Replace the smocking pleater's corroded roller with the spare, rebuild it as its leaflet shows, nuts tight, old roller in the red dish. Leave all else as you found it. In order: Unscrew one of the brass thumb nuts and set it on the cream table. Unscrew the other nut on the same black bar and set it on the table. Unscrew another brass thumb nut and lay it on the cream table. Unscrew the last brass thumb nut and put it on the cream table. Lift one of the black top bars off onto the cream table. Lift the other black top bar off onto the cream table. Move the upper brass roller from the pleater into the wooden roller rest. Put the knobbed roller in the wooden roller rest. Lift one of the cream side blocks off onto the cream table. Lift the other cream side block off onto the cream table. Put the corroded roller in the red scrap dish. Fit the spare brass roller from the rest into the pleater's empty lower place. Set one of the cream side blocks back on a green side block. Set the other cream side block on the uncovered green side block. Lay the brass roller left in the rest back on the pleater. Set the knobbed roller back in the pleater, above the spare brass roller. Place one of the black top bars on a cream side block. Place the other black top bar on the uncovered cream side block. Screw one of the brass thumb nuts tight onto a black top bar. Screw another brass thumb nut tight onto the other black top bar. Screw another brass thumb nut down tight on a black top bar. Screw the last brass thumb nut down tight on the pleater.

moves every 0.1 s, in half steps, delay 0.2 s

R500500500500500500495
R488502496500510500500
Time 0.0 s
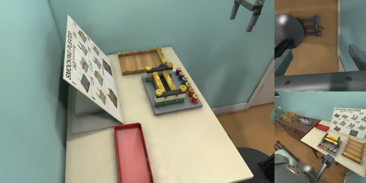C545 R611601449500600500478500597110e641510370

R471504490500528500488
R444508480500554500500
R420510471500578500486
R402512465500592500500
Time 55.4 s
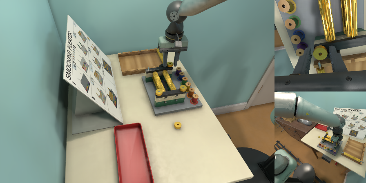C545 R534632418500600500401500512035e605530383

R500502500500618500500
R500502500500618500500
R500500500500618500500
R500500500499618498500
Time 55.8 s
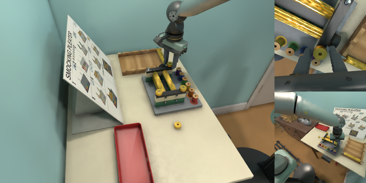C545 R534632418500600500448500585035e602530377

R500500500499618498500
R500500500500618500500
R500500500501616502500
R500500500500616500500
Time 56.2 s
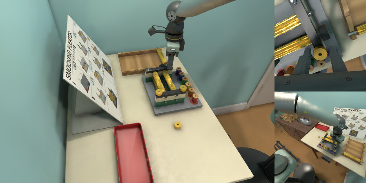C545 R534632418500600500545500589035e598531371

R500500500500618500500e480514466
R500500500500618500500
R500500500500618500500
R500500500500618500500
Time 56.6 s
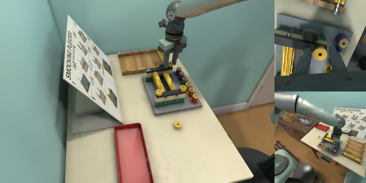C545 R534632418500600500598500521035e595534363

R500500500500618500500
R500502500500618500500
R500500500500618500500
R502500499500600500465
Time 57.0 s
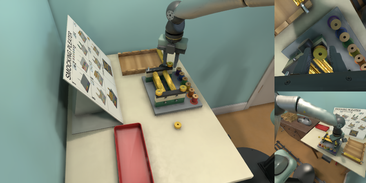C545 R534632418500600500577500436035e590537357

R500500500500518500500
R500500500500430500500
R500500500500388500500e516482523
R500500500500382500500
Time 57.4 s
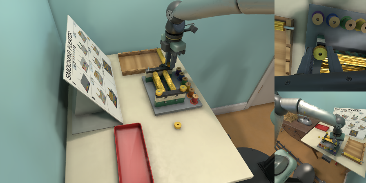C545 R534632418500600500558500418025e590538356

R500500500500382500500
R500500500500382500500
R500500500500382500500
R500498500500382500500
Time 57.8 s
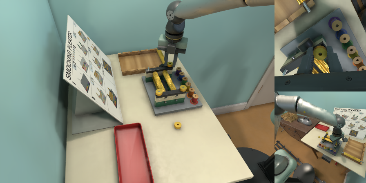C545 R534632418500600500600500494024e594534362

R500498500500382500500
R500498500500382500500
R500498500500382500500
R500498500500382500500
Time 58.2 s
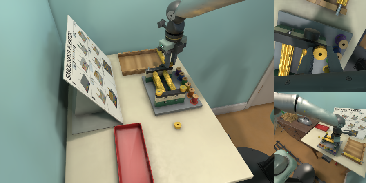C545 R534632418500600500558500581024e598531369

R500498500500382500500
R500498500500382500500
R500498500500382500500
R500496500500382500500
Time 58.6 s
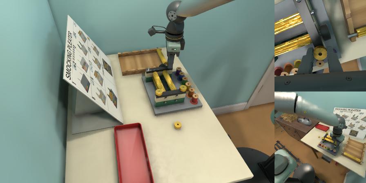C545 R534632418500600500473500596024e602530376

R500496500500382500500
R500496500500382500500
R500496500500382500500e512498521
R500496500500382500500
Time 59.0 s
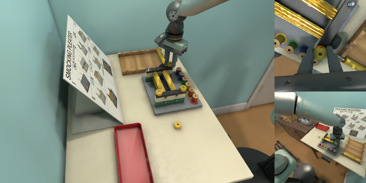C545 R534632418500600500408500538024e605530382

R500496500500382500500
R500496500500382500500
R500496500500384500500
R500500500500392500500
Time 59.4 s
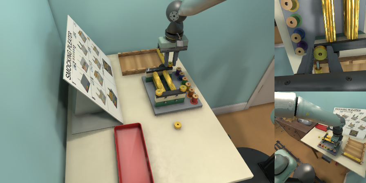C545 R534631418500600500408500461024e608530388

R500500500500432500500
R500500500500476500500
hold
hold
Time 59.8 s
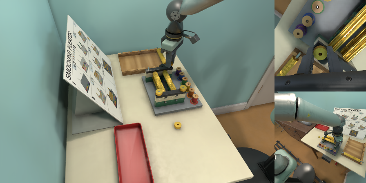C545 R534631418500600500449500414024e610530392

R500488500
R502476496500506500500
R507462480500536500500
R509458457500570500500
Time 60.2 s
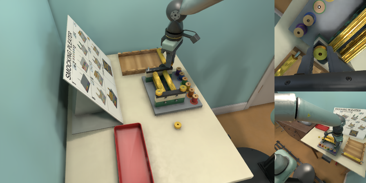C545 R534629417500600500447500415024e610529391

R516470425500588500500
R522490401500596500500
R524498388500600500500
R526500387500600500500
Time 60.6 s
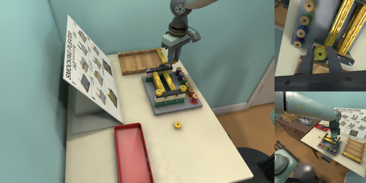C545 R537623405500600500412500453024e614522379

R526500387499600498500
R525502390499600498500
R525516397500600500500
R522536408500600500500
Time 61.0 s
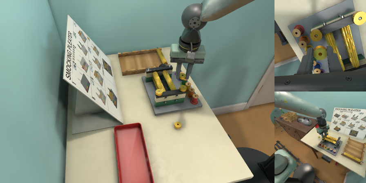C545 R543623377500600500407500536024e619517365

R517560420498600501500
R514580434498596501500
R510588454500576500500
R506586471500550500500
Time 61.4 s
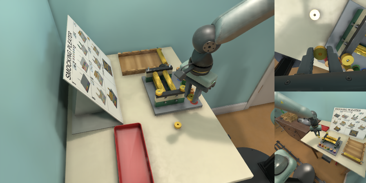C545 R547633361500600500448499585024e616518356

R503570486500526500500
R501550497
R501534502
R501522502
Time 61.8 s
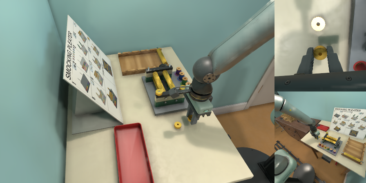C545 R548650355500600501478499598024e607523352

R500510500
hold
hold
R500500500
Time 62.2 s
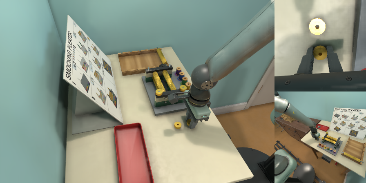C545 R548654356500600501478499598024e605524352

hold
hold
hold
R500500500500500500510
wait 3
R500494500
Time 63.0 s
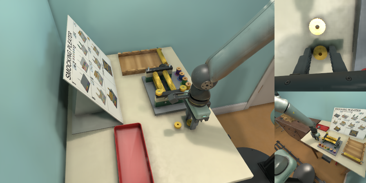C545 R548654356500600501478499598034e605524352

R500476500
R498460501498514501500
R499456503498550501500
R499458505500580500500
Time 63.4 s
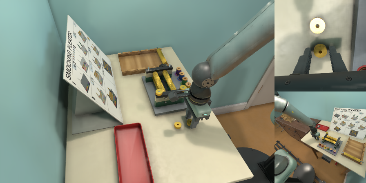C545 R548648356499600500488500599034e608522352

R497458511500596500500
R496456516499602498500
R495456519499602498500
R496458521500602500500
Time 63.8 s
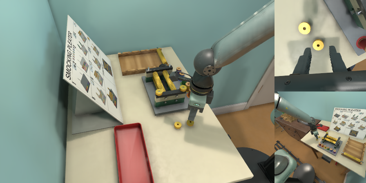C545 R547638359500600500557500582034e613519348

R495460524500602500500
R494462525500604500500
R492466526500604500500
R493470527500602500500
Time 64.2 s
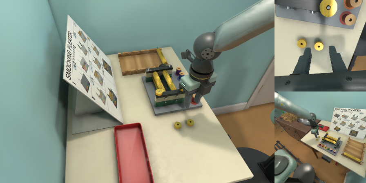C545 R546630363500600500596500527034e617518345

R493476532500602500500
R493480535500602500500
R490484538500604500500
R491488540500602500500
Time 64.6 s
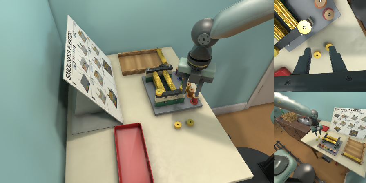C545 R544624371500600500582500443034e617518343

R491494540500598500500
R492498537500586500500
R491498528500562500500
R496500516500538500500
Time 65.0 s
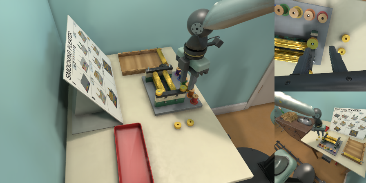C545 R542623379500600500527500404034e612521340

R500500507502518499500
R499500503
R500500500
hold
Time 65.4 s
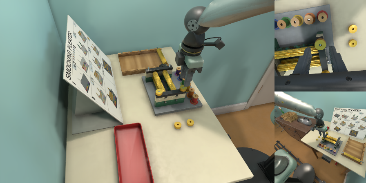C545 R542623381500600500515500401034e611522339

R499506498
R500520500
R500532500
R500538500
R500538500
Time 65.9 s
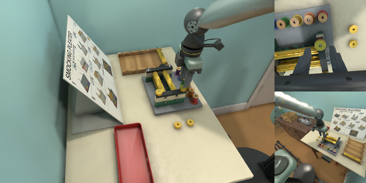C545 R542625381500600500515500401034e609523339

R500528500
R500516500500500500497
R500508500
R500502500498500501468
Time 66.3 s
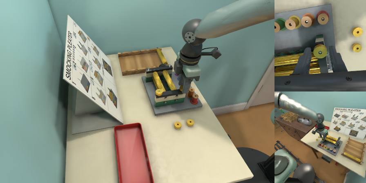C545 R542632381500600500515500401034e606525339

hold
R500500500500500500500
hold
hold
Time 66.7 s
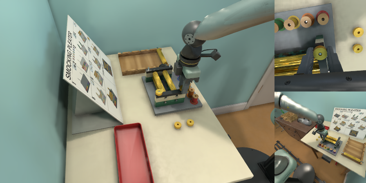C545 R542633381500600500515500401025e606525339

hold
R500500500500450500500
R500500500500400500500
R501500502500382500500
R501498502500382500500
R501498502500382500500
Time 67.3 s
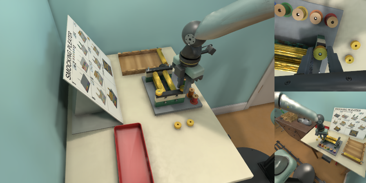C545 R542633381500600500568500427025e607523344

R500498500500382500500
R500498500500382500500
R501498502500382500500
R501498502500382500500
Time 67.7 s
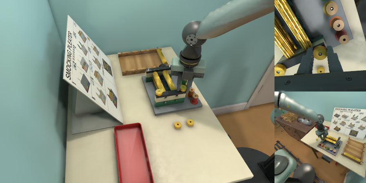C545 R542633381500600500600500507025e610521352

R500498500500384500500
R500498500500382500500
R500498500500382500500
R498498501500382500500
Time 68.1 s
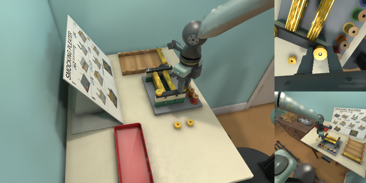C545 R542633381500600500547500588025e611520358

R498498501500382500500
R500498500500382500500
R500498500500382500500
R500498500500382500500
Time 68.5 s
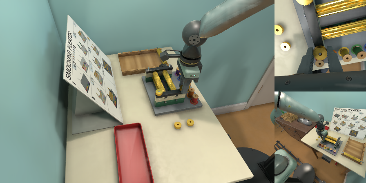C545 R542633381500600500471500596025e613520364

R500498500500382500500
R500498500500382500500
R500498500500382500500
R500498500500382500500
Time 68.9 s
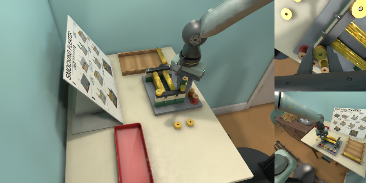C545 R542633381500600500407500536025e614520369

R500498500500382500500
R500498500500382500500
R500498500500382500500
R500498500500382500500
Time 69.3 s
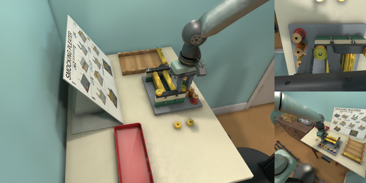C545 R542633381500600500420500440025e615521375

R500498500500392500500
R500498500500432500500
hold
hold
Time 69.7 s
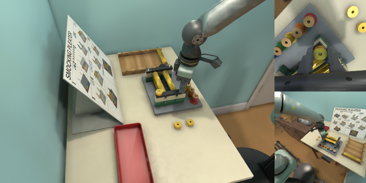C545 R542633381500600500470500405025e616522381

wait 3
R500496500
hold
hold
R501496502500550500510
R501498502500600500500
R502498499500616500500
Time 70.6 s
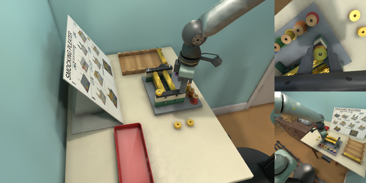C545 R542633381500600500457500410034e616522380

R502500499500616500500
R500500500500618500500
R500500500500618500500
R500500500500618500500
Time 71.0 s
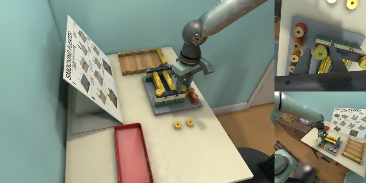C545 R542632381500600500406500466035e615520373

R500500500500618500500
R500500500500618500500
R500500500500618500500
R500500500500618500500
